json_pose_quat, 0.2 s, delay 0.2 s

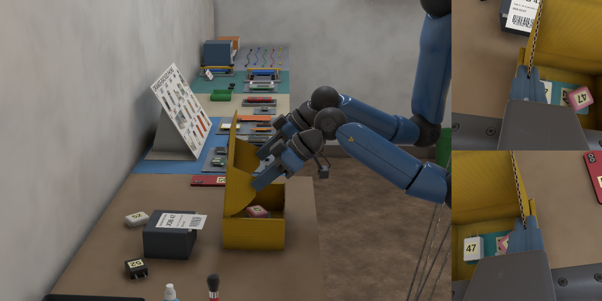R 543 -102 175, 74 0 -67, 0 -100 0, 2. L 543 102 175, 74 0 -68, 0 -100 0, 2. Base. Camera 479 1354 715, 10 -93 -34, -99 -10 -2
{"right": {"position": [0.543, -0.102, 0.175], "rotation": [0.001, -0.915, -0.001, -0.404], "gripper": 0.002}, "left": {"position": [0.543, 0.102, 0.175], "rotation": [0.001, -0.915, -0.001, -0.403], "gripper": 0.002}, "base": [0.000, 0.000, 0.000]}

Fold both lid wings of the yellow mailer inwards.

{"right": {"position": [0.519, -0.102, 0.144], "rotation": [0.002, -0.868, 0.000, -0.496], "gripper": 0.000}, "left": {"position": [0.519, 0.103, 0.144], "rotation": [0.002, -0.869, 0.000, -0.495], "gripper": 0.000}}
